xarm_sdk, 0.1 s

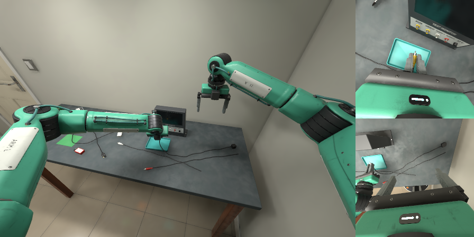R 676 -90 287, 0 0 -100, 0 -100 0, 110. L 676 179 78, 49 7 -87, 13 -99 -1, 10. Camera 143 10 634, 79 9 -61, 11 -99 0
right.set_servo_cartesian([675.6, -90.0, 287.4, 179.9, 0.1, 0.0])
right.set_gripper_position(850)
left.set_servo_cartesian([676.4, 178.7, 77.5, -179.7, -29.7, 7.2])
left.set_gripper_position(76)

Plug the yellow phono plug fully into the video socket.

right.set_servo_cartesian([675.5, -90.1, 287.5, 179.9, 0.0, 0.0])
left.set_servo_cartesian([689.5, 173.8, 73.2, -180.0, -29.9, 0.4])
left.set_gripper_position(0)
